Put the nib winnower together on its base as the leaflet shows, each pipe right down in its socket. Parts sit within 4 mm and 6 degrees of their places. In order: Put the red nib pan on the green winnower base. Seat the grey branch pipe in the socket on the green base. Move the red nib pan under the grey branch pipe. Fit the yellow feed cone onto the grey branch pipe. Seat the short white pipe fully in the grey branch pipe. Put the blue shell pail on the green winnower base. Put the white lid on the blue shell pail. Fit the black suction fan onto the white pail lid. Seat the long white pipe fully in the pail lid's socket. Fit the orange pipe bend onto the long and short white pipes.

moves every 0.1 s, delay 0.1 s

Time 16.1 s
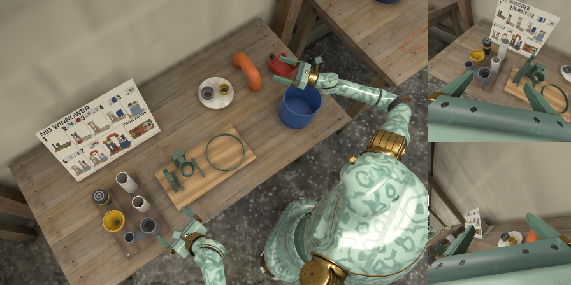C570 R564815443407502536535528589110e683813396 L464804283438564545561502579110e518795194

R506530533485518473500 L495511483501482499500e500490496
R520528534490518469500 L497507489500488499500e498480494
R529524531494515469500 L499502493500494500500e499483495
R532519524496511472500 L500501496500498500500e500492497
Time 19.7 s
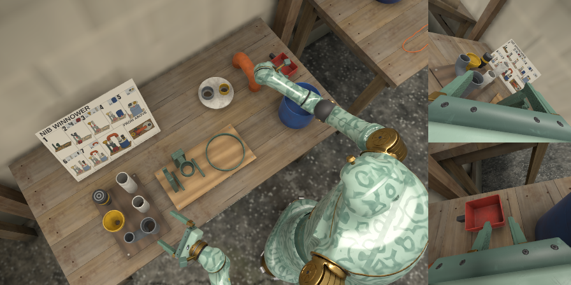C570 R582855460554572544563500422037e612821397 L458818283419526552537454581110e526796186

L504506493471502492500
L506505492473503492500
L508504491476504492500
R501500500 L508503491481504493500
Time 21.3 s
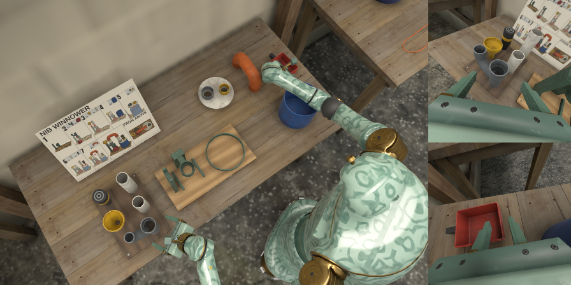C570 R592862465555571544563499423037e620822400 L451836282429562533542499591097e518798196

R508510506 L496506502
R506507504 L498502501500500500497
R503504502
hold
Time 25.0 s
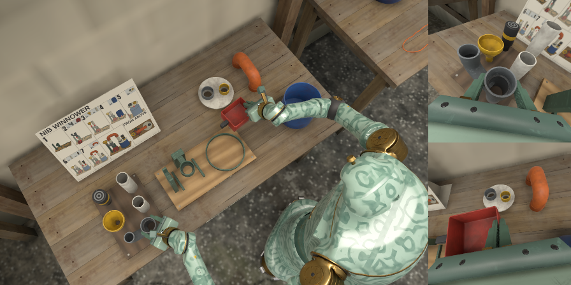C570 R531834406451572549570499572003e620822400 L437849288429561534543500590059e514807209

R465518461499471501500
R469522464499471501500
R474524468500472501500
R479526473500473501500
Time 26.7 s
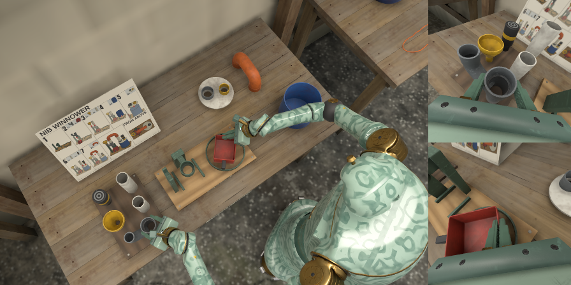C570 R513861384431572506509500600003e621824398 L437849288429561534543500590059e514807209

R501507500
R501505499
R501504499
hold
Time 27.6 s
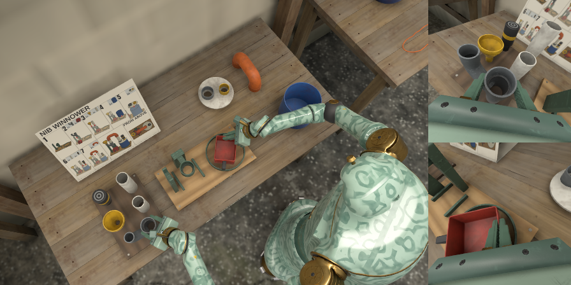C570 R513863384430571506510501600003e621825398 L437849288429561534543500590059e514807209

R500500500500500500522
hold
hold
hold
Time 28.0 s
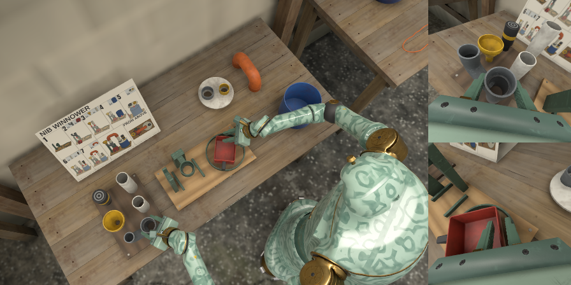C570 R513863384430571506510501600025e621825398 L437849288429561534543500590059e514807209

L499500500
R507494499 L499491500
R517486498 L500478500
R526480496 L501466499
R530477493 L502462499
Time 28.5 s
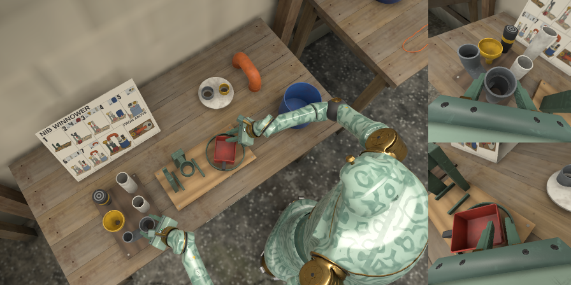C570 R519858383430571506510501600025e626823401 L436841288429562534543499590059e513804208

R532477488 L505458499
R536480483 L509453497
R531485483 L514448497
R522491487 L519445498
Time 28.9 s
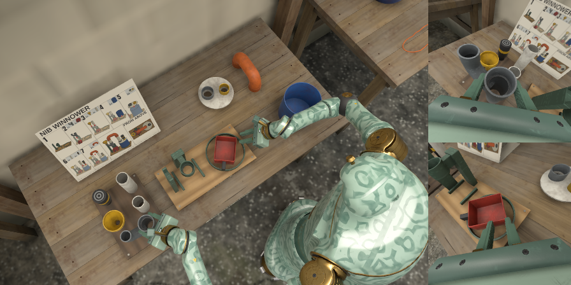C570 R532850378430571506510501600025e634821404 L439824287429562534543499591059e512798205

R511496493 L523445504
R505498498 L526447510
L529451517
L531455524
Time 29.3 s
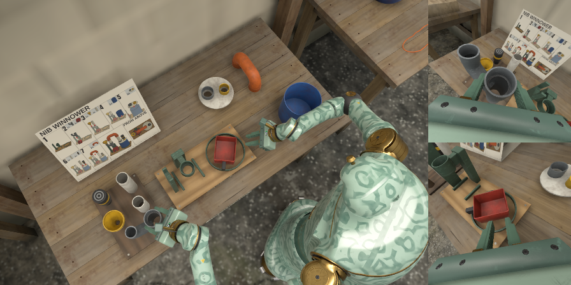C570 R536848375430571506510501600025e638821405 L449801289429561534542499591059e510790205

R500500499 L533463533500500501500
L533472541
L531484548
L528494551
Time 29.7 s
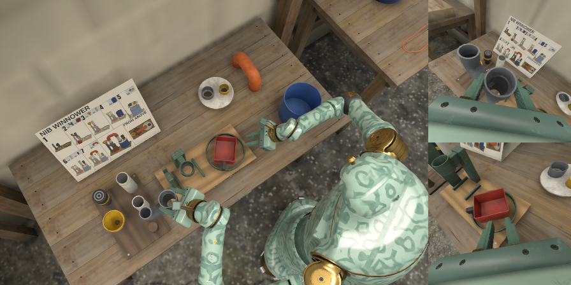C570 R536849375430571506510501600025e637821405 L464787308428561534542500591059e502784224

L523505553
L518515553
L512524551
L506530547500501501500
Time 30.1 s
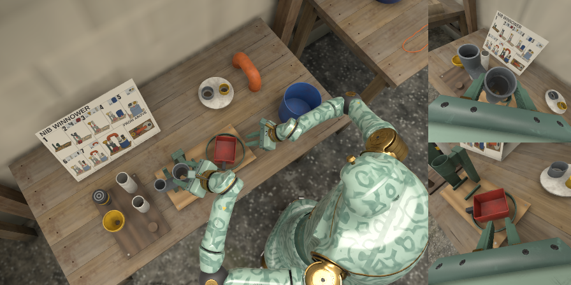C570 R536849375430571506510501600025e637821405 L472791328428561534542500591059e501785241

L502533538
L500532527
L499527515
L499521507
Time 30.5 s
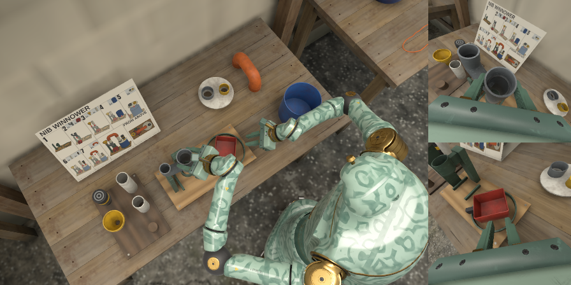C570 R536849375430571506510501600025e637821405 L473806343428560534543500590059e504793256

L499514502
L500507500
L501503499
hold
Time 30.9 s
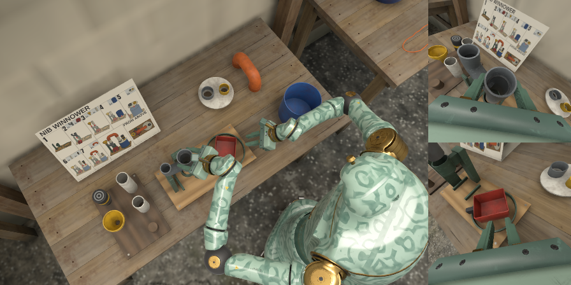C570 R536849375430571506510501600025e637821405 L472810344428560534543500590059e504794256

L500499499
L500499499
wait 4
R501499500
hold
hold
hold
L500500499500499501500
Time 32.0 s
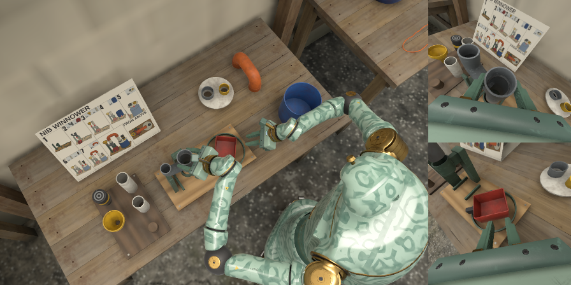C570 R536848375430571506510501600025e638820405 L472811344428560534543500590059e504795255

L499501498500499502500
L499503498500500502500
L500504498
L501505499
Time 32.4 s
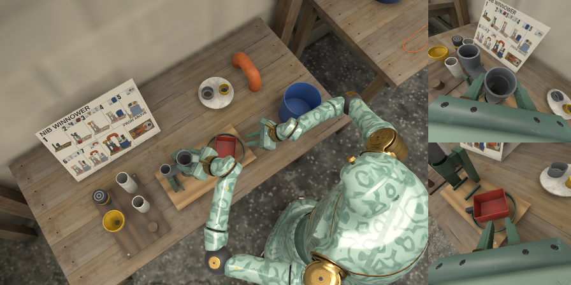C570 R536848375430571506510501600025e638820405 L472812343427559534542501591059e504795255

L501505499
L500505499
L500505499
L500505500
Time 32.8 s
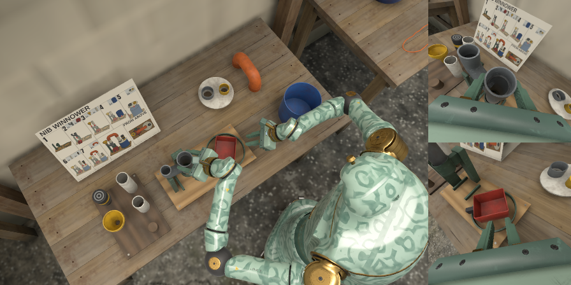C570 R536848375430571506510501600025e638820405 L472814343426558534542501591059e505797254

L501506500
L500508500
L500509500
L500509500
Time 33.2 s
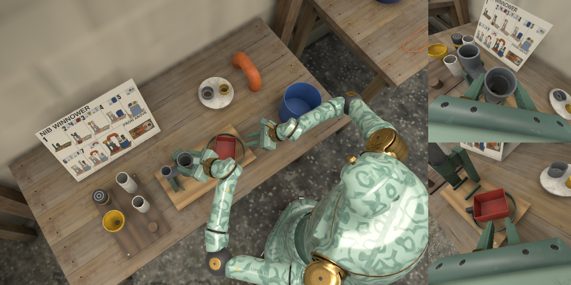C570 R536848375430571506510501600025e638820405 L472816343426558534542501591059e505797254

L500509500
L500509500
L500510500
L500510500
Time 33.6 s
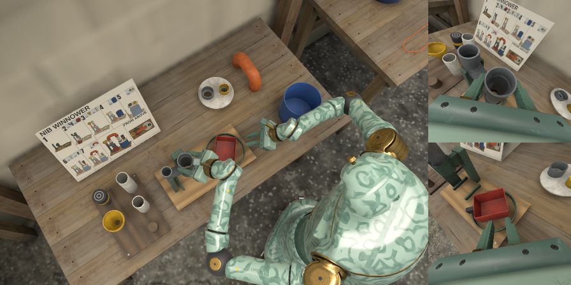C570 R537848375430571506510501600025e638821405 L472818343426558534542501591059e505798254

L500509500
L500509500
L500509500
L499511500
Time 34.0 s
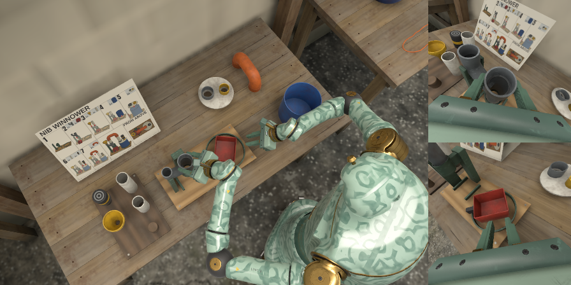C570 R537848375430571506510501600025e638820405 L472820343426558534542501591059e506799253

L499513500
L499501500500500500500
L499501500499500499500
hold
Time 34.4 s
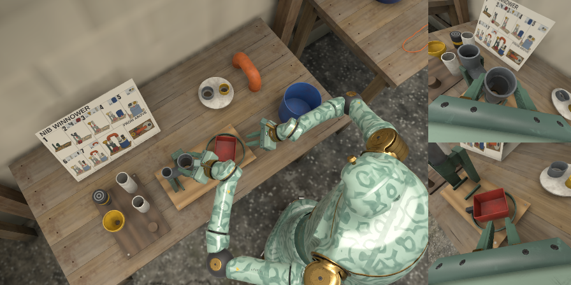C570 R536849375430571506510501600025e638821405 L472820343426558534542501591059e505800253

hold
hold
hold
L500499500
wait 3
L500499500500500500523
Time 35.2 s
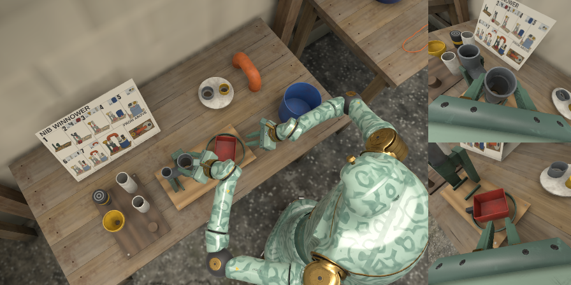C570 R536848375430571506510501600025e638820405 L472820343426558534542501591059e505799254

L500500500
hold
hold
hold
L507495496
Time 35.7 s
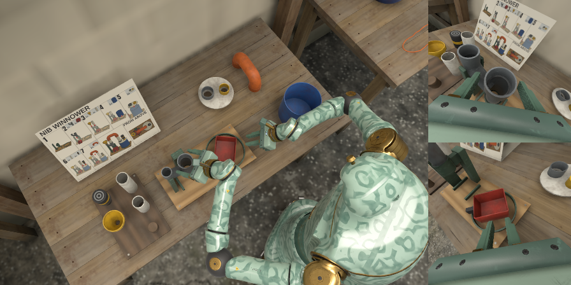C570 R536848375430571506510501600025e638820405 L472820343426558534542501591082e505799254

L517487492499500499500
L522482487499501499500
L523480483500502499500
L518482473500504499500
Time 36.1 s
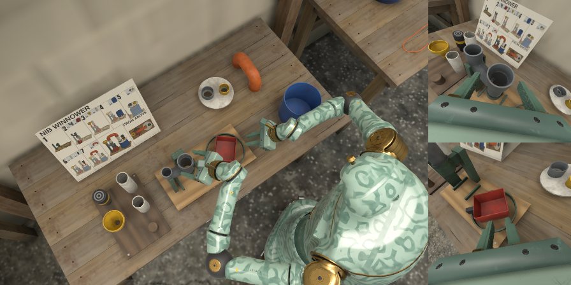C570 R536848375430571506510501600025e638820405 L478815340427559534543501590082e505799252

L512485462499506498500
L507489453498507497500
L503493450498508496500
L502497458499507497500
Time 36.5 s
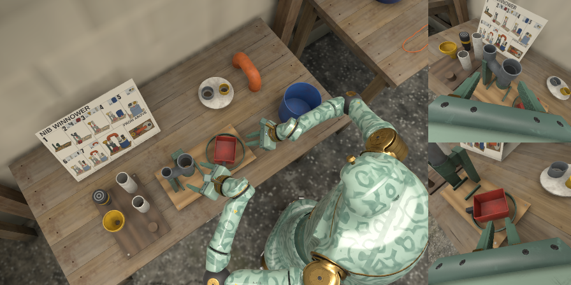C570 R536848375430571506510501600025e638820405 L483809325431561539550501587082e503796237

L502499471499506498500
L501500485
L500500494499501499500
L500500498
